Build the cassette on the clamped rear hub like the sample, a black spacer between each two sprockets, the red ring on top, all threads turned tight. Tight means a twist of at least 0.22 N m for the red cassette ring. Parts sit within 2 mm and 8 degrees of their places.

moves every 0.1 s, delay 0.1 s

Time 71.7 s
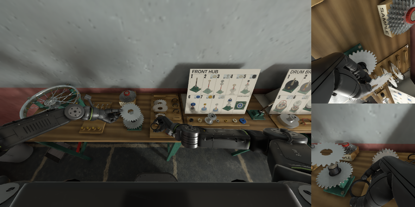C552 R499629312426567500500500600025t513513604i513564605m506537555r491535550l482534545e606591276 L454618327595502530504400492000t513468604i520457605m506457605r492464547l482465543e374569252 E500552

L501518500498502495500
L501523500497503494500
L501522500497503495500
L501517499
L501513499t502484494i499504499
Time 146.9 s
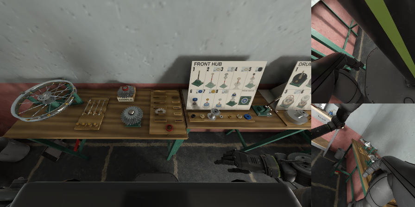C552 R566619264458591500415460534036t513506604i513573605m505537563r492534556l482533550e620550199 L453714208500600501413500450081t512510603i520412605m505410605r492466556l482467550e401614235 E500552

R499527500e500527500 L500527500e500527500
R499527500e500527500 L500527500e500527500
R499527500e500527500 L500527500e500527500
R500526500e500527500 L500527500e500527500
R500527500e500527500 L500527500e500527500
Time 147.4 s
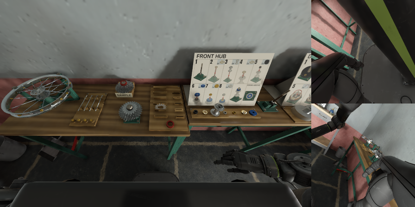C552 R566620264458591500415460534036t513506604i513573605m505537563r492534556l482533550e620551199 L454714208500600501413500450081t512510603i520412605m505410605r492466556l482467550e401614235 E500552

R500526500e500527500 L500527500e499527500
R499528500e500528500 L500528500e499528500
R499528500e500529500 L499529500e500528500
R499528501e500528500 L499528500e500527500
R500526501e500527500 L500526500e500526500
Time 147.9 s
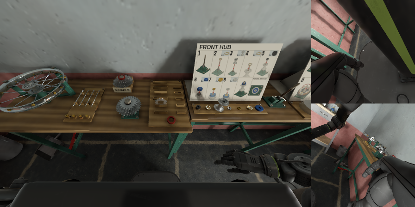C552 R566620264458591500415460534036t513506604i513573605m505537563r492534556l482533550e620550199 L454714208500600501413500450081t512510603i520412605m505410605r492466556l482467550e401614235 E500552

R500526500e500526500 L500525500e499526500
R500527500e500527500 L500527500e500527500
R500527500e500527500 L500527500e500527501
R500526500e500527499 L500526500e499526501
R500526500e500527500 L500526500e499526500
